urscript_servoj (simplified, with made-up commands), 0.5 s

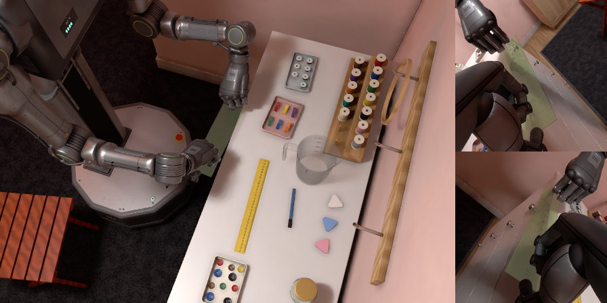R joints 2 -2 105 34 -91 -83, 484 -141 862, 21 -2 -98, 9 100 0, 4, tips 21 23 131, 23 39 94, 7 52 89, -12 48 79, -25 46 71. L joints 8 -4 98 34 -95 -90, 503 108 862, 20 -2 -98, 9 100 0, 4, tips 21 -23 131, 24 -39 94, 7 -52 88, -12 -48 79, -26 -46 71. Torso joints 921. Camera 793 -599 2208, -17 36 -92, 94 34 -5
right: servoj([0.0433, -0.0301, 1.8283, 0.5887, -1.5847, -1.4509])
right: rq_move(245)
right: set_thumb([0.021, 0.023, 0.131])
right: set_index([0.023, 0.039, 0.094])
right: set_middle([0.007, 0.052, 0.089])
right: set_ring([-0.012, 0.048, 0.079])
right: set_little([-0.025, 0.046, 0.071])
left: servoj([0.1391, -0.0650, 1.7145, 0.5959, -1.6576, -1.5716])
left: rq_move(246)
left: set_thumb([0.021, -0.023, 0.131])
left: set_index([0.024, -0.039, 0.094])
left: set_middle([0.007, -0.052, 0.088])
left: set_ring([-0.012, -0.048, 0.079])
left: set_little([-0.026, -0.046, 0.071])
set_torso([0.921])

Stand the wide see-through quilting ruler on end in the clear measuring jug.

right: servoj([0.1052, 0.0014, 1.7421, 0.5968, -1.4974, -1.3794])
right: rq_move(254)
right: set_thumb([0.020, 0.028, 0.128])
right: set_index([0.023, 0.038, 0.094])
left: servoj([0.2954, -0.0427, 1.4950, 0.6369, -1.6094, -1.6363])
left: rq_move(254)
left: set_thumb([0.020, -0.029, 0.128])
left: set_middle([0.007, -0.052, 0.089])
left: set_little([-0.025, -0.046, 0.070])
